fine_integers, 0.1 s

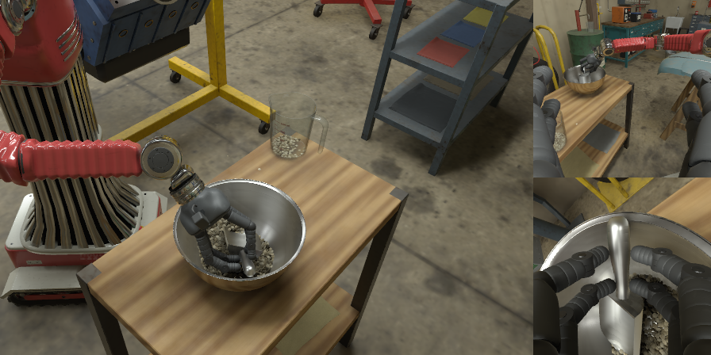R 550 -694 117, 59 -41 -70, -81 -33 -49, 19, tips 19 -19 145, 18 16 145, -18 15 145, -18 -14 144. L 499 43 416, -26 -96 -7, -97 26 0, 126, tips 18 74 147, 18 -74 147, -18 -74 147, -18 74 147. Camera 513 -1221 828, 10 72 -69, 100 -8 6
54984,-69399,11704,-22120,17885,-11957,1941,1892,-1942,14458,1842,1600,14491,-1842,1455,14450,-1842,-1443,14445,49895,4347,41603,10588,-13777,9863,12610,1842,7401,14657,1842,-7409,14653,-1842,-7409,14653,-1842,7409,14653

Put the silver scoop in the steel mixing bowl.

54911,-69395,11787,-22117,17887,-11962,2405,1892,-2080,14559,1842,2050,14591,-1842,2051,14550,-1842,-2039,14542,49914,4355,41596,10584,-13784,9869,12610,1842,7401,14656,1842,-7410,14652,-1842,-7410,14652,-1842,7410,14652
